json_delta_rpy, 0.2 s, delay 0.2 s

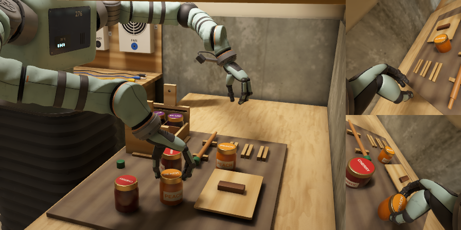R 548 -239 879, 0 0 -100, 91 42 0, 45, tips 13 8 105, 20 65 105, 6 65 106. L 575 169 943, 0 0 -100, -97 26 0, 18, tips 12 -23 105, 20 -54 106, 6 -54 105. Base. Camera 858 -893 1272, -40 85 -33, 90 43 0

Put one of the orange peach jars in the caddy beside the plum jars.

{"right": {"position": {"x": 0.3, "y": 0.6, "z": 23.6}, "grip": 0.33, "thumb": {"thumb_x": 0.2, "thumb_y": 2.5, "thumb_z": -2.3}, "index": {"index_x": -1.0, "index_y": -2.9, "index_z": -2.1}, "middle": {"middle_x": -0.6, "middle_y": -3.6, "middle_z": -1.4}}, "left": {"position": {"x": 0.3, "y": -0.1, "z": -0.1}}}
